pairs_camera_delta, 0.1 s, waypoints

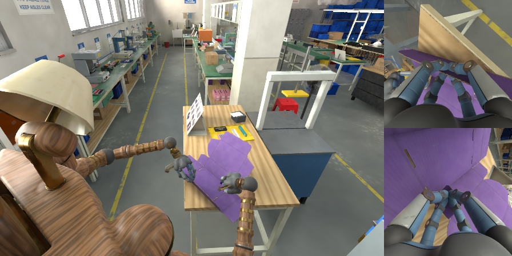R 216 354 1204, -27 24 93, 47 -81 34, 3, tips 0 -11 179, 10 1 180, -1 12 180, -11 0 180. L -8 341 1232, 46 87 17, -85 39 34, 2, tips 0 11 177, 11 1 177, 0 -11 176, -10 -2 177. Base. Camera 1019, 0 -84 -54

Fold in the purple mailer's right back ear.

R: position x=-6 y=-4 z=+27 rotation rx=-1.8 ry=+6.9 rz=+3.6 grip=-3 thumb thumb_x=+0 thumb_y=+5 thumb_z=-2 index index_x=-7 index_y=+1 index_z=-4 middle middle_x=-1 middle_y=-7 middle_z=-4 ring ring_x=+8 ring_y=+1 ring_z=-4 | L: position x=+1 y=+4 z=+3 rotation rx=-0.1 ry=-0.2 rz=+0.1 grip=-2 thumb thumb_x=-1 thumb_y=-14 thumb_z=-9 index index_x=-28 index_y=-7 index_z=-21 middle middle_x=+0 middle_y=+29 middle_z=-22 ring ring_x=+31 ring_y=+2 ring_z=-23 | base forward=+0 left=-1 turn_left=+0.0
